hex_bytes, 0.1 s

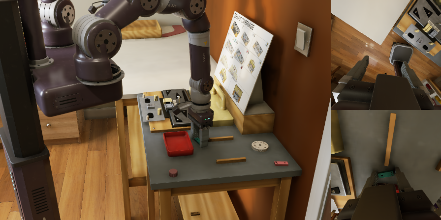R 114 676 1114, 0 100 0, 42 0 -91, 51. L -233 408 1528, 0 100 0, 52 0 -85, 94. Base. Camera 688, -1 45 90, 100 1 0

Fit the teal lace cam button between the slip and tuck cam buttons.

8038037F97FB7F87FCA7F800800800800800800000800800800
